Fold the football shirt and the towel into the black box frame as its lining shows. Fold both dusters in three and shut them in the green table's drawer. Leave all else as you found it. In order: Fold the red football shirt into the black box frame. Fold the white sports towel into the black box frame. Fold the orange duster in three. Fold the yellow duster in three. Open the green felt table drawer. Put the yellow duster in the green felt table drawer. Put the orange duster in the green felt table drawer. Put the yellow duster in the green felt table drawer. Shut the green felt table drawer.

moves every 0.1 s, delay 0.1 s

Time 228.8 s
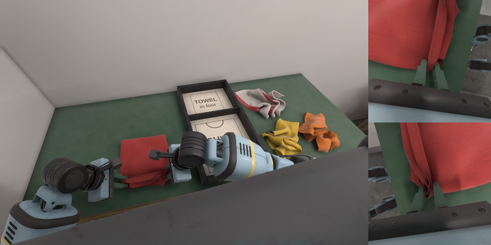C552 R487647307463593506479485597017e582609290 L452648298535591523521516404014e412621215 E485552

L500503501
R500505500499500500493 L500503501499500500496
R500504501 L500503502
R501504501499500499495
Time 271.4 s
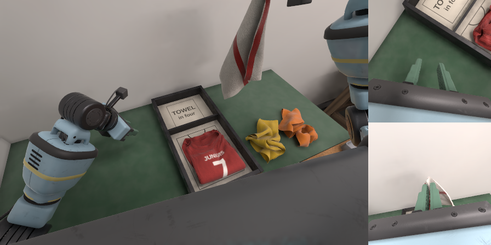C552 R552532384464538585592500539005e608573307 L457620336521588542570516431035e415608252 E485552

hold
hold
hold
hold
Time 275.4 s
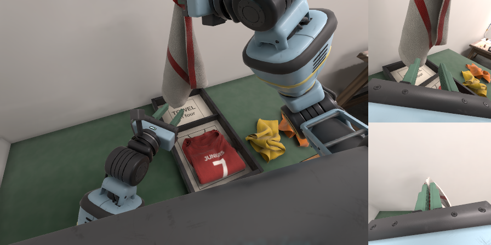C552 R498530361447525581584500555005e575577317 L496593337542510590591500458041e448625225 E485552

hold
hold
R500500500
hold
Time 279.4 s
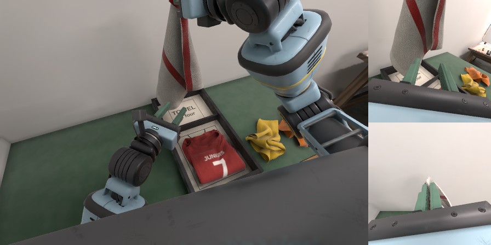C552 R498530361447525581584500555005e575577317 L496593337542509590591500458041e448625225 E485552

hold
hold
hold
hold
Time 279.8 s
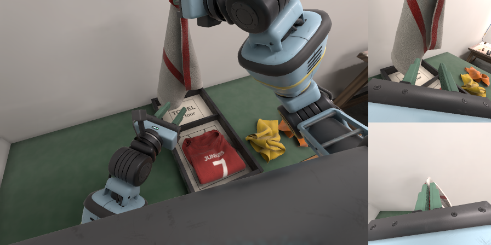C552 R498530361447525581584500555005e575577317 L496593337542509590591500458041e448625225 E485552

hold
hold
hold
hold
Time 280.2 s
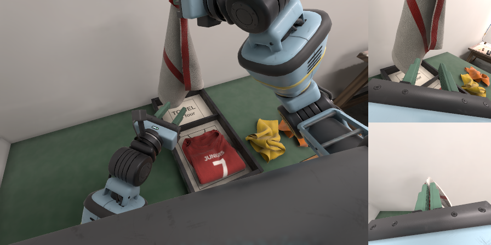C552 R498530361447525581584500555005e575577317 L496593337542509590591500458041e448625225 E485552

hold
hold
hold
hold
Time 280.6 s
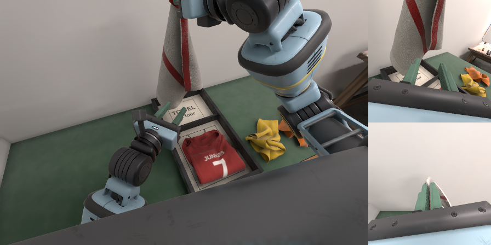C552 R498530361447525581584500555005e575577317 L496593337542509590591500458041e448625225 E485552

hold
hold
hold
hold
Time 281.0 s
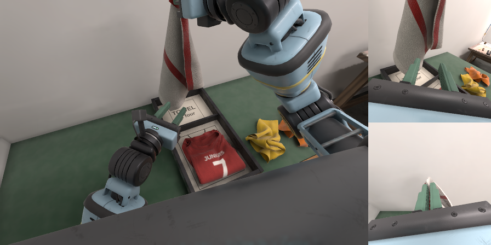C552 R498530361447525581584500555005e575577317 L496593337542509590591500458041e448625225 E485552

hold
hold
hold
hold
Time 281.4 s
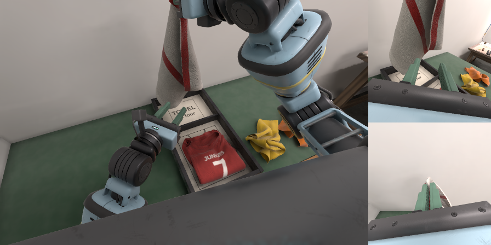C552 R498530361447525581584500555005e575577317 L496593337542509590591500458041e448625225 E485552

hold
hold
hold
hold
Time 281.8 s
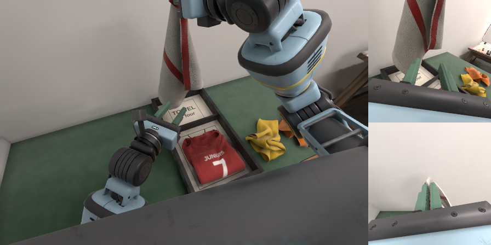C552 R498530361447525581584500555005e575577317 L496593337542509590591500458041e448625225 E485552

hold
hold
hold
hold
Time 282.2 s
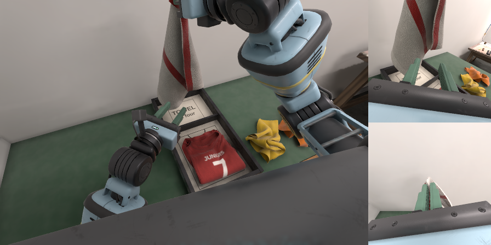C552 R498530361447525581584500555005e575577317 L496593337542509590591500458041e448625225 E485552

hold
hold
hold
hold
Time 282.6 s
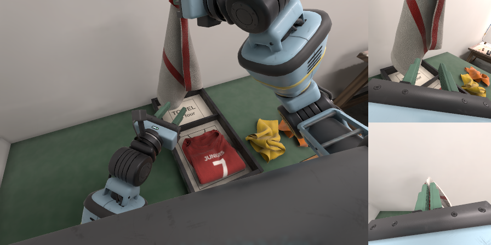C552 R498530361447525581584500555005e575577317 L496593337542509590591500458041e448625225 E485552

hold
hold
hold
hold
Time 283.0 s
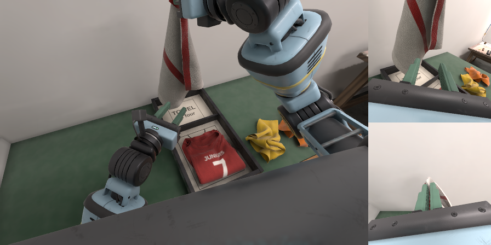C552 R498530361447525581584500555005e575577317 L496593337542509590591500458041e448625225 E485552

hold
hold
hold
hold
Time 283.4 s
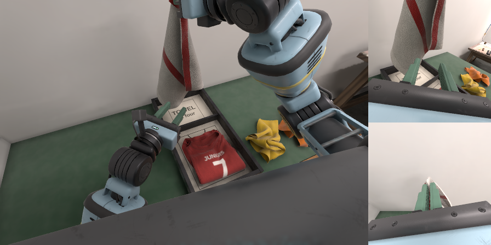C552 R498530361447525581584500555005e575577317 L496593337542509590591500458041e448625225 E485552

hold
hold
hold
hold
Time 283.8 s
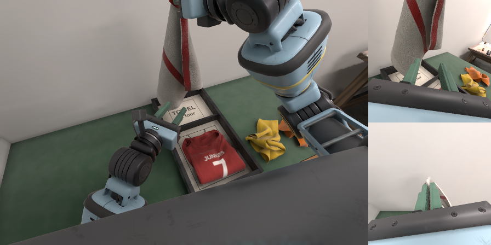C552 R498530361447525581584500555005e575577317 L496593337542509590591500458041e448625225 E485552

hold
hold
hold
hold
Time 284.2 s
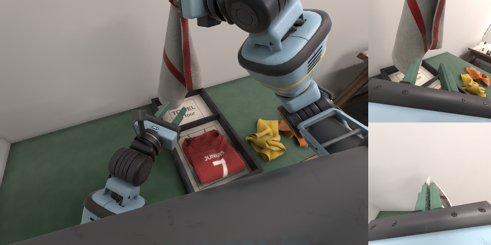C552 R498530361447525581584500555005e575577317 L496593337542509590591500458041e448625225 E485552

hold
hold
hold
hold
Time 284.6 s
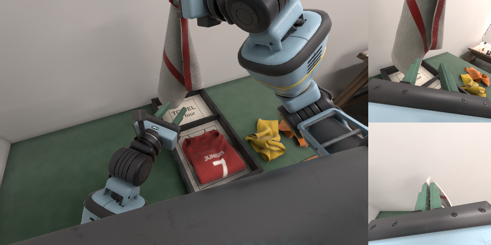C552 R498530361447525581584500555005e575577317 L496593337542509590591500458041e448625225 E485552

hold
hold
hold
L501499504500506500497
L502497507500512500496
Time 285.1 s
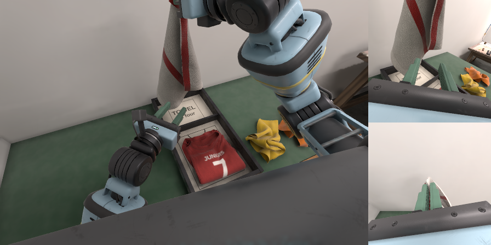C552 R498530361447525581584500555005e575577317 L497593337543509590590500457041e445625227 E485552

L500497509500515500500
L500498508500515499500
L500497507501515499500
L501496507501515500497e458478528
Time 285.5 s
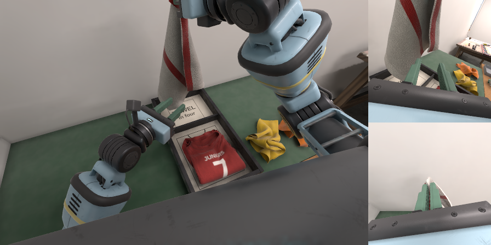C552 R498530361447525581584500555005e575577317 L497591341561508579579500439037e425619239 E485552

L500497507500515500500e460474529
L500497507500515500500e460468529
L499497507500514499500
L499497507500514499497e478471523
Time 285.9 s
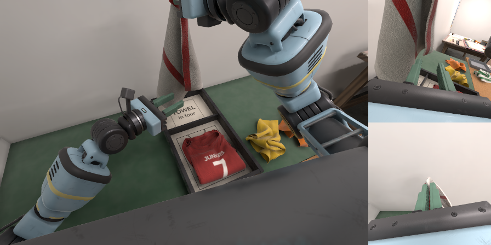C552 R498530361447525581584500555005e575577317 L497590344577508563563501423034e409605251 E485552

L499498507499514500500
L501496506500514499500
L505496506500509499500
L510498506500504500500
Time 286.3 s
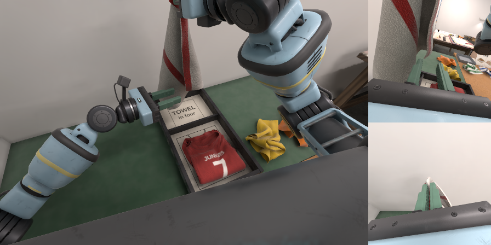C552 R498530361447525581584500555005e575577317 L497589347588507547547500412031e408600258 E485552

L512498507
L512500507
L511500507
L511500507
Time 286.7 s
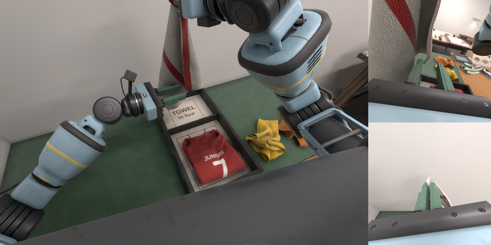C552 R498530361447525581584500555005e575577317 L502589350589507545546500411031e412600261 E485552

L512500507
L511500507e508497508
L507500505e504497505
Le501499502
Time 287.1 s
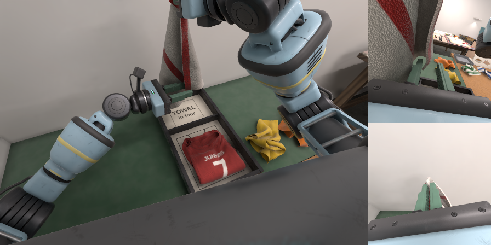C552 R498530361447525581584500555005e575577317 L507589353589508545546500411031e417599264 E485552

hold
hold
hold
hold
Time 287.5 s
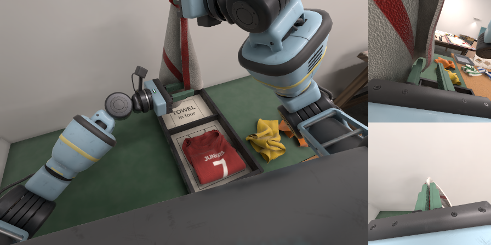C552 R498530361447525581584500555005e575577317 L507589353589508546546500411031e417598265 E485552

hold
hold
hold
hold
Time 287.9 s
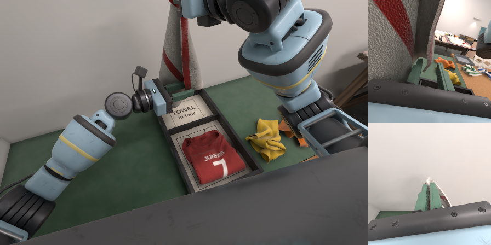C552 R498530361447525581584500555005e575577317 L507589353589508546546500411031e417598265 E485552

hold
hold
L502500501500500500497
L503501503500500500493
L504501504
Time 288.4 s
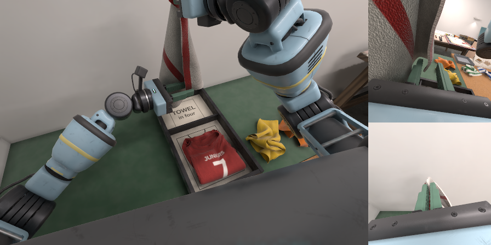C552 R498530361447525581584500555005e575577317 L508589354589508546546500411024e417598265 E485552

L503501503
L502501502
hold
L500500500
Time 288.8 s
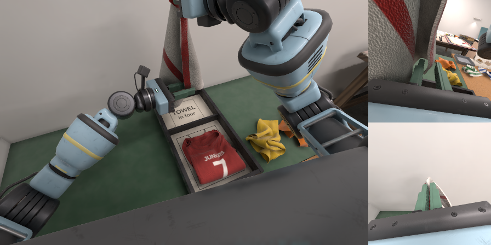C552 R498530361447525581584500555005e575577317 L509589355589508546546500411024e419598266 E485552

L500500500500500500494
hold
hold
hold
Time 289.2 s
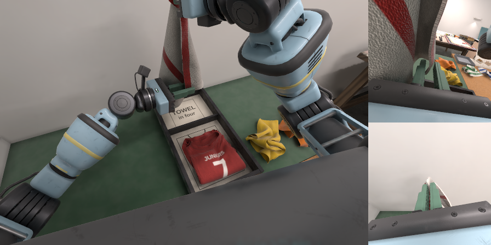C552 R498530361447525581584500555005e575577317 L509589355589507546546500411018e419598266 E485552

L500500500500500500494
hold
L500500500500500500496
hold
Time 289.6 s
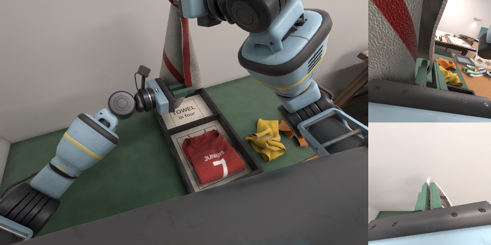C552 R498530361447525581584500555005e575577317 L509589355589507546546500411006e419598266 E485552

hold
hold
L500500500500500500495
hold
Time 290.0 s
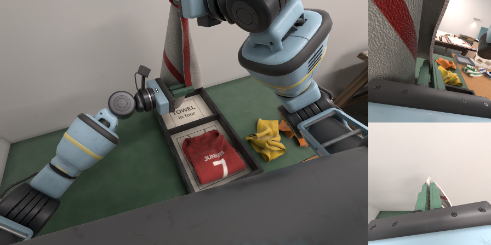C552 R498530361447525581584500555005e575577317 L509589355589507546546500411003e419598266 E485552

hold
hold
hold
hold
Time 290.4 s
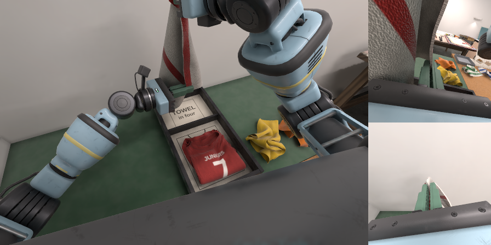C552 R498530361447525581584500555005e575577317 L509589355589507546546500411003e419598266 E485552

hold
hold
hold
hold
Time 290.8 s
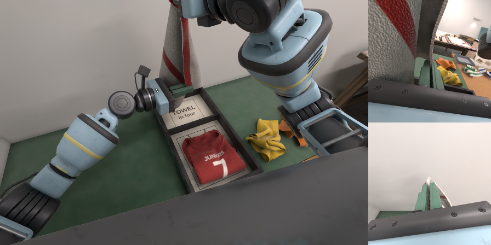C552 R498530361447525581584500555005e575577317 L509589355589507546546500411003e419598266 E485552

hold
hold
hold
hold
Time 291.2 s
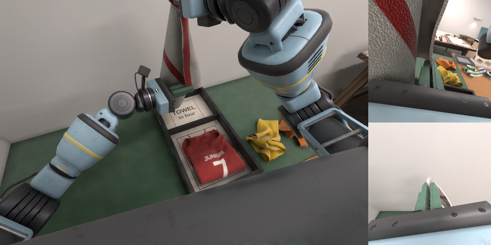C552 R498530361447525581584500555005e575577317 L509589355589507546546500411003e419598266 E485552

hold
hold
hold
B497500502
B487498508
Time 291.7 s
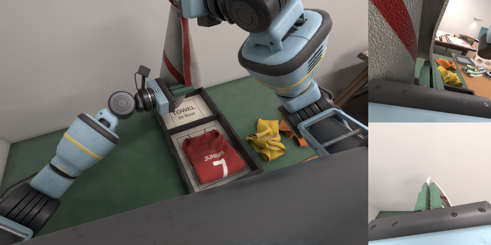C552 R498530361447525581584500555005e575577317 L509589355589507546546500411003e419598265 E485552

B472496517
B458494526
B450492531
B449492531
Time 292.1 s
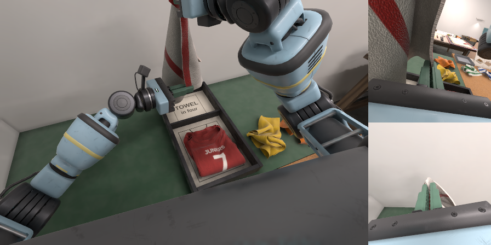C552 R498530361447525581584500555005e575577315 L509589355589507545546500411003e420598262 E485552

B456493527
L500501502 B469495520
B486498510
hold
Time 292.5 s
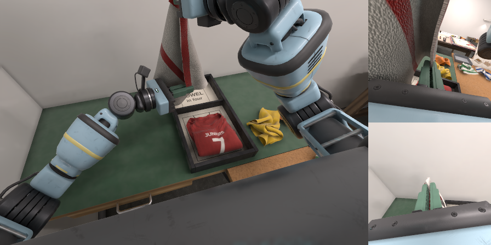C552 R498530361447524581584500555005e575577319 L509589355589507546546500411003e418599266 E485552

hold
hold
hold
hold
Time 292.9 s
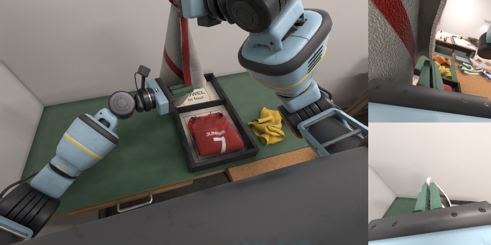C552 R498530361447525581584500555005e575577317 L509589355589507545545500411003e419598265 E485552

hold
hold
hold
hold
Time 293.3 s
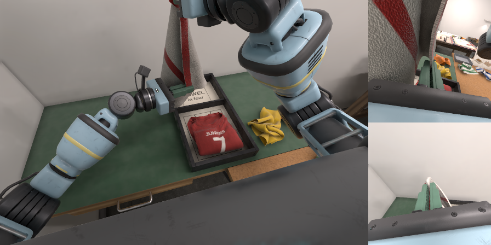C552 R498530361447525581584500555005e575577317 L509589355589507545546500411003e419598265 E485552

hold
hold
hold
hold
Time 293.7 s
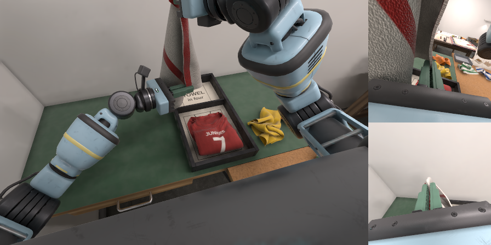C552 R498530361447525581584500555005e575577317 L509589355589507545546500411003e419598266 E485552

hold
R499503497498503504500 L489498495501497506500
R497507495495505508500 L477496491503494512500
R495508493494506509500 L471495489504493515500
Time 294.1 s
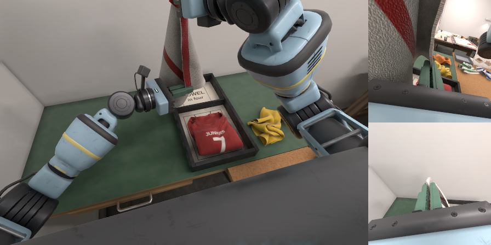C552 R497531360448524582585504552005e573579317 L505588353587512548548504413003e411595265 E485552

R496508494494507509500 L472496489503493515500
R497507494494507509500 L473495490503492514500
R498508494494507509500 L474495490503492514500
R497508494494507509500 L474495489503493515500
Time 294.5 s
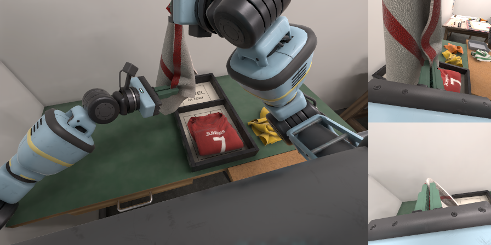C552 R496534357453525585588521543005e567583315 L493586349576527558555520419003e399590261 E485552

R497507494495506509500 L474495490503493514500
R498504496497504505500 L484497494502496508500
L495500498
L500501501500500501500
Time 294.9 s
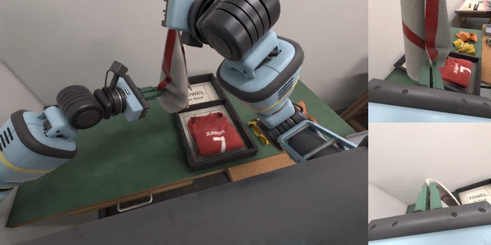C552 R495537355457526586588531535005e563586314 L485585345567537565557531424003e395588259 E485552

hold
L501500500
hold
hold
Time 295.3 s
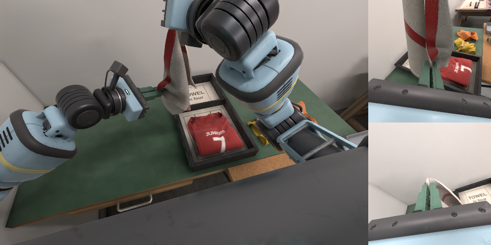C552 R495537355457526586588531535005e563586314 L485585345566537565557531424003e395588259 E485552

hold
hold
hold
hold
